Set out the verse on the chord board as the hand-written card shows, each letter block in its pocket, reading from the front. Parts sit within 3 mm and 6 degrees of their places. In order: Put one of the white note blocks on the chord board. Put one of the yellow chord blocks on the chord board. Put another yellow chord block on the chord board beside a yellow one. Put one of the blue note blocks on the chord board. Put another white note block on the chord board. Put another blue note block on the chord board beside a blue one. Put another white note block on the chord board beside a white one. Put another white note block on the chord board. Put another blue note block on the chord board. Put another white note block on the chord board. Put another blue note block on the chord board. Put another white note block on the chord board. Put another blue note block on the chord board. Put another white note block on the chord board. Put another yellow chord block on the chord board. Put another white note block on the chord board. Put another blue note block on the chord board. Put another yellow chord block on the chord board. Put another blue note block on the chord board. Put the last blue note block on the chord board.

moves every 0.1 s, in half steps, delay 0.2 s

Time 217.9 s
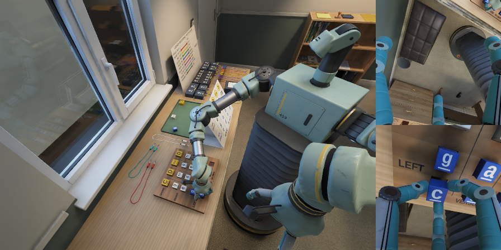C547 R504745348500600500558500581031t500476646i522512646m481511646e507665416 L545621278500600500441500581142t500582647i571459647m429459647e613581285

hold
R501498504
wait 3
R503500504500504502500
R504504503500508502500i493495498m504497499
R504506503
R504506501
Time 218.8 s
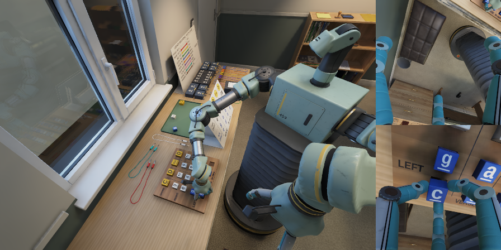C547 R504745348500600500558500581031t500476646i522512646m481511646e507665416 L545621278500600500441500581142t500582647i571459647m429459647e613581285

R502506502t500505498i494496497m503497498
R502506502t500504499i495497498m503498499
R502508502
R502508502
hold
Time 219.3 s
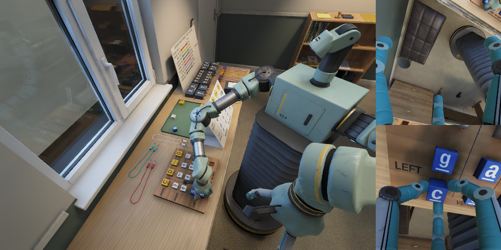C547 R504747348499600500561500579032t500476646i521512646m480511647e507667416 L545621278500600500441500581142t500582647i571459647m429459647e613581285

hold
R500498502
hold
hold
R502498502t500503499i497497499m503499499
R502500502t500501500i499499500m501500500
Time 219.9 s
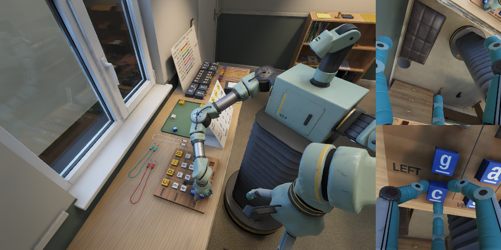C547 R504748348499600500561500579032t500475646i521512646m480511647e508668416 L545621278500600500441500581142t500582647i571459647m429459647e613581285

Rt500499500i501500500m499500500
R502500502t500498500i502501500m498501500
R502496502t500496500i503502500m497502500
R502490502t500496500i504502500m496502500
R500476502i502501500m495503500
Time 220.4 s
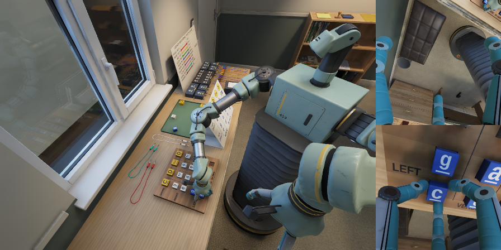C547 R504749348499600500561500579035t500474647i523513647m479512647e508668416 L545621278500600500441500581142t500582647i571459647m429459647e613581285

R499462506
R493452527500498500500
R485450552500494500500m500501500
R469460589500488500500
R461474618500482500500
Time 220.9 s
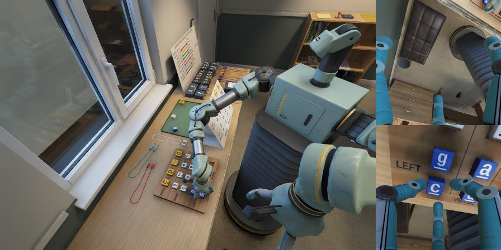C547 R504743350499600500560500580044t500470647i526515647m474515647e506665417 L545621278500600500441500581142t500582647i571459647m429459647e613581285

R454486637500478500500
R453494645500478500500
R451496646500476500500
R453498645500478500500
R452498643502476498500
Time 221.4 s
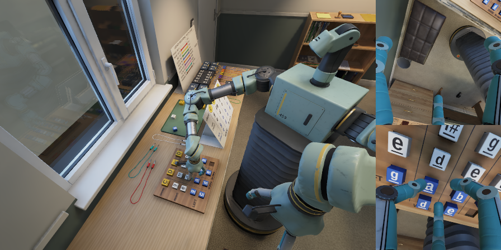C547 R495739376499600500549501587044t500470647i526515647m474515647e501659441 L544621278500600500441500581142t500582647i571459647m429459647e613581285

R452498643502476500500
R452498643500476500500
R453496645500478500500
R453496645500478500500
R453496645502478500500
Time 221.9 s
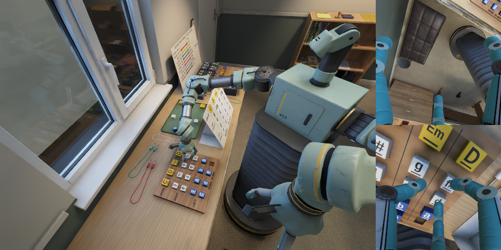C547 R484739408499600500532501595044t500470647i526515647m474515647e503653468 L544621278500600500441500581142t500582647i571459647m429459647e613581285

R453498645500476500500
R452498643500476500500
R450496644500476500500
R452496641500476500500
R454498637500478500500
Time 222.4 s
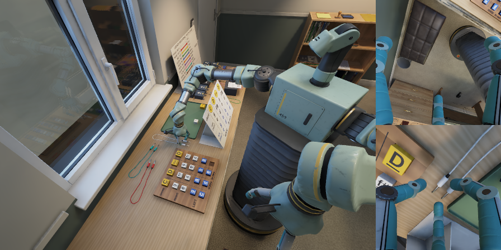C547 R473739439500600499516501599044t500470647i526515647m474515647e511646488 L544621279500600500441500581142t500582647i571459647m429459647e612581285

R458500629500478500500
R462502612500482502500
R470506595502486502500
R479512569502490502500
R486514546
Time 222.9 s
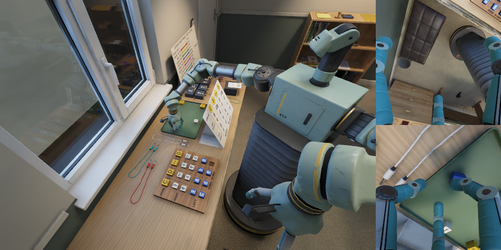C547 R464739468500600499500501600043t500470647i526515647m474515647e517643497 L544621279500600500441500581142t500582647i571459647m429459647e612582285

R495512523
hold
R502498502500500500500
R504496499
hold
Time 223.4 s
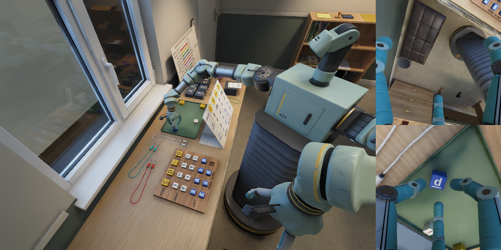C547 R461742476500600500497500600043t500470647i526515647m474515647e517645497 L544621279500600500441500581142t500582647i571459647m429459647e612582285

hold
hold
R504496497
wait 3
R500508500
R498520500
R498534500
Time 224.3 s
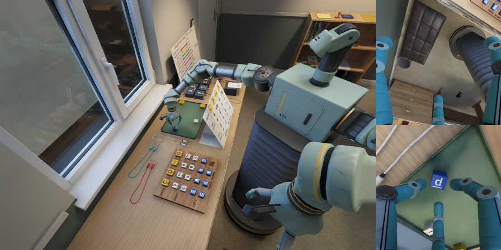C547 R461742475500600500497500600043t500470647i526515647m474515647e517645497 L544621279500600500441500581142t500582647i571459647m429459647e612582285

R498538500
R500534498
R502526500
hold
R504504501
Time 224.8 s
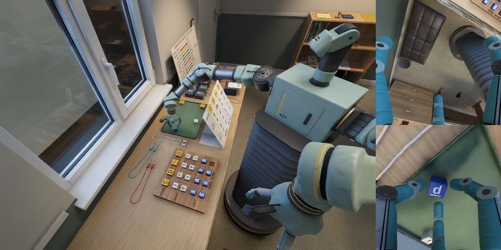C547 R460749476500600500497500600043t500470647i526515647m474515647e515649494 L544621279500600500441500581142t500582647i571459647m429459647e612582285

hold
hold
Rt500505500i495497500m505497500
R502498498
Rt500505500i495497500m505497500
R502500498t500505500i495497500m505496500
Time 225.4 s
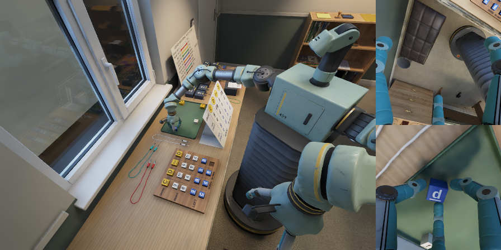C547 R460751476500600500497500600042t500471647i525514647m475515647e515650493 L544621279500600500441500581142t500582647i571459647m429459647e613582285

Rt500501499i498499499m502498499
R504496499500498500500t500504498i494497497m506496497
R504480499t500506498i492495496m509496496
R506460497t500506498
R510438487500502500500m508497497
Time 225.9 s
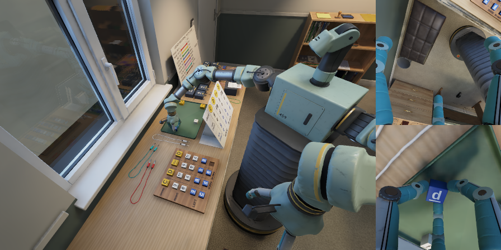C547 R460752475500600500496500600032t500475646i521512647m479512647e515651493 L544621279500600500441500581142t500582647i571459647m429459647e612582285

R518428471500506500500
R536438435500514500500
R552458402500520500500
R564478377500526500500
R567490366500528500500e478506469
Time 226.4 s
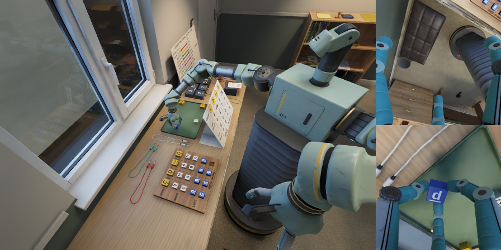C547 R464740469500600500501500600032t500476646i521512647m479512647e517644497 L544621279500600500441500581142t500582647i571459647m429459647e613582285

R571496364500528500500
R573496365500528500500
R582498370500528500500
R588496375500530500500
R600498384500530500500
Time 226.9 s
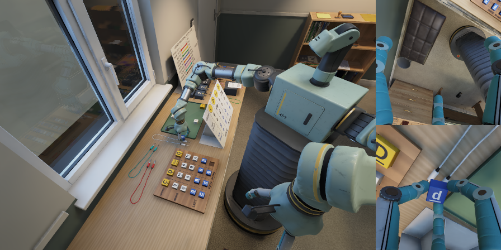C547 R478739440500600500521500598032t500476646i521512647m479512647e513645492 L544621278500600500441500581142t500582647i571459647m429459647e612581285

R609496393500530498500
R616496400500530498500
R621498405500530498500
R617500410500528500500e478538422
R610502417500526500500
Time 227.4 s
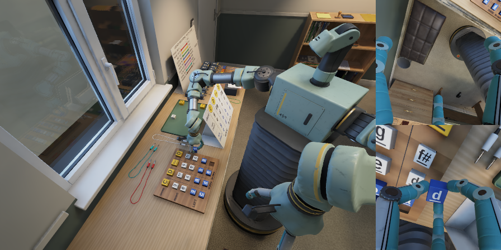C547 R499738416500600500542500591032t500476646i521512647m479512647e508651481 L544621279500600500441500581142t500582647i571459647m429459647e612581285

R596508429500522500500
R579516441500516500500
R553526461500510500500
R531530478
R513524492
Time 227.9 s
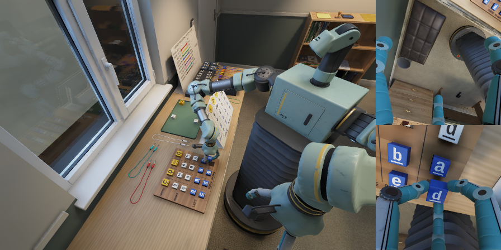C547 R520741399500600500556500583032t500476646i521512647m479512647e505660466 L544621278500600500441500581142t500582647i571459647m429459647e612581285

R506512499
hold
hold
hold
hold
Ri492496497m508498497
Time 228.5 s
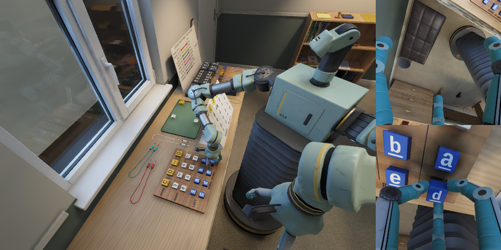C547 R522745397500600500557499582032t500476646i521512647m479512647e505664462 L544621278500600500441500581142t500582647i571459647m429459647e612581285

R500498502
hold
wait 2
R502500500500504502500
R502502500499508504500
R502504500
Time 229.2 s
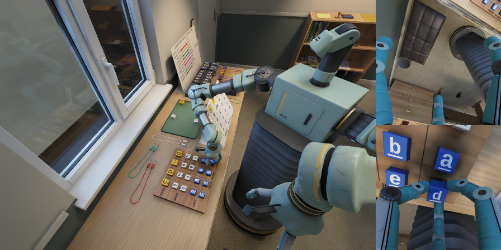C547 R522745397500600500557500582032t500476646i521512647m480513647e505664462 L544621278500600500441500581142t500582647i571459647m429459647e612581285

R502504502
R502506502
R502508502
R502510500
R502508500
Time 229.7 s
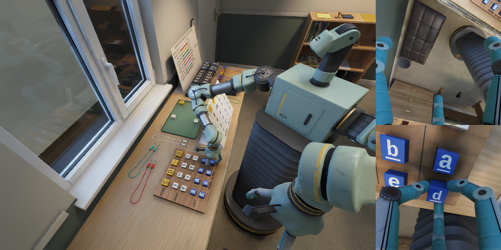C547 R522746397499600500560501580032t500476646i521512647m480513647e506665462 L544621278500600500441500581142t500582647i571459647m429459647e612581285

R502504500
hold
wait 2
R502500502t500502499i496498498m504498498
Rt500501500i499500500m501500500
R502502500t500498500i501501500m499501500
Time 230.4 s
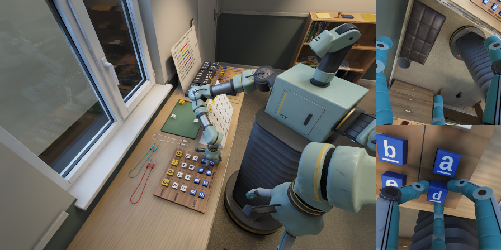C547 R522748397499600500560501580032t500476646i521512647m480513647e506666462 L544621278500600500441500581142t500582647i571459647m429459647e612581285

Rt500497500i502501500m498501500
R502496500t500496500i503502500m497502500
R502490502t500496500i504502500m496502500
R502474502
R502456502
